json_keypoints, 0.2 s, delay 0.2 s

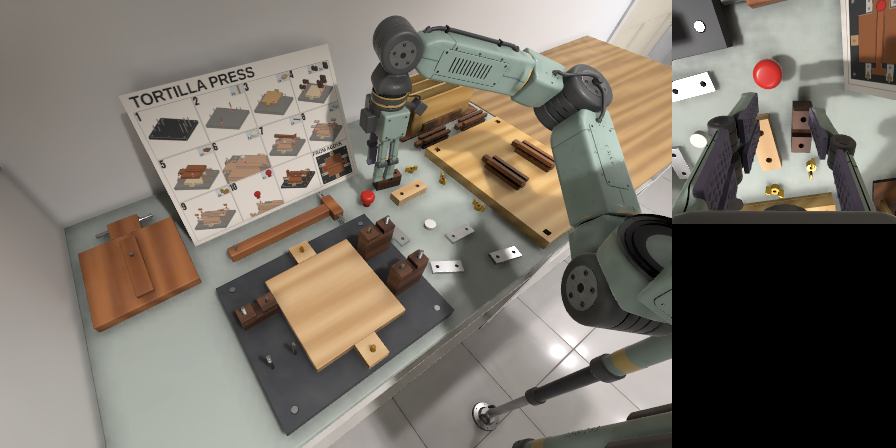R 679 94 979, 0 0 -100, 98 -21 -1, 44. Base. Camera 283 487 1444, 51 -37 -78, -56 -83 3
{"arm": {"points": [679.2, 93.7, 1098.7, 647.1, 100.9, 978.8, 710.1, 87.2, 978.5]}, "base": [0.0, 0.0, 0.000]}

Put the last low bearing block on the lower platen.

{"arm": {"points": [693.8, 53.5, 1073.6, 661.9, 61.3, 953.8, 724.6, 46.4, 953.4]}, "base": [-0.1, 0.1, 0.000]}
